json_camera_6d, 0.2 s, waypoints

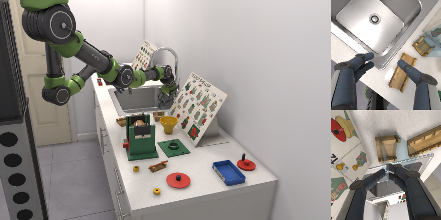R -9 -45 1640, -28 68 68, -94 -7 -32, 0, tips 0 -7 144, 12 7 147, -12 7 146. L -237 -113 1667, 28 73 63, 79 19 -58, 52, tips 0 35 145, 12 -34 147, -12 -34 147. Base. Camera 709, 3 -92 -39
{"right": {"position": [-0.009, -0.045, 1.640], "rotation": [0.174, 0.728, -0.663, -0.945, -0.067, -0.321], "gripper": 0.000, "thumb": [0.000, -0.007, 0.144], "index": [0.012, 0.007, 0.147], "middle": [-0.012, 0.007, 0.146]}, "left": {"position": [-0.237, -0.113, 1.667], "rotation": [0.539, -0.659, 0.525, 0.795, 0.191, -0.576], "gripper": 0.052, "thumb": [0.000, 0.035, 0.145], "index": [0.012, -0.034, 0.147], "middle": [-0.012, -0.034, 0.147]}, "base": [0.000, 0.000, 0.000]}

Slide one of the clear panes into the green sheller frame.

{"right": {"position": [-0.008, -0.051, 1.637], "rotation": [0.174, 0.728, -0.663, -0.945, -0.066, -0.321], "gripper": 0.000, "thumb": [0.000, 0.023, 0.122], "index": [0.012, -0.020, 0.131], "middle": [-0.012, -0.018, 0.131]}, "left": {"position": [-0.237, -0.113, 1.667], "rotation": [0.539, -0.659, 0.525, 0.795, 0.192, -0.576], "gripper": 0.052, "thumb": [0.000, 0.034, 0.145], "index": [0.012, -0.035, 0.147], "middle": [-0.012, -0.035, 0.147]}, "base": [0.000, 0.000, 0.000]}
